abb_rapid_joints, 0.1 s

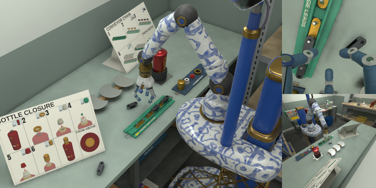R joints -11 28 -4 123 4 30 14, 435 49 79, -1 0 -100, 99 -17 -1, 48, tips 0 -32 146, 27 16 146, -28 16 146. Torso joints 535. Base. Camera -360 1182 1253, 45 -62 -64, -81 -59 0
MoveAbsJ [-11.2,28.2,-4.2,122.6,3.8,30.0,13.8], vmax, fine, tool0;
g_MoveTo 47.8;
Set_thumb [0.0,-32.3,146.4];
Set_index [27.0,16.1,146.2];
Set_middle [-27.6,16.2,146.3];
Set_torso [534.6];
Set_base [0.0,0.0,0.0];

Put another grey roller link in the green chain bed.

MoveAbsJ [-13.4,33.2,-6.0,113.1,5.8,34.7,20.8], vmax, fine, tool0;
g_MoveTo 47.7;
Set_thumb [0.0,-32.1,146.4];
Set_index [26.9,15.8,146.1];
Set_middle [-27.0,16.3,145.9];
